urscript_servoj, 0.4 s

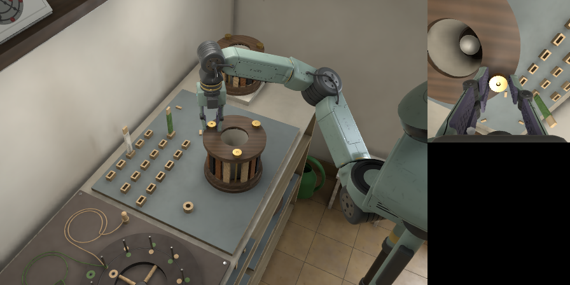R joints 43 113 -71 83 -67 110 96, 732 35 1062, 0 0 -100, 74 67 0, 32. Torso joints 600. Base. Camera 182 762 1916, 42 -56 -72, -80 -59 0
servoj([0.7442, 1.9806, -1.2427, 1.4570, -1.1692, 1.9156, 1.6839])
rq_move(187)
set_torso([0.600])
set_base([0.000, 0.000, 0.0000])

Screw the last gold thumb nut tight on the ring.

servoj([0.7258, 1.9363, -1.1967, 1.4590, -1.2178, 1.9601, 0.7286])
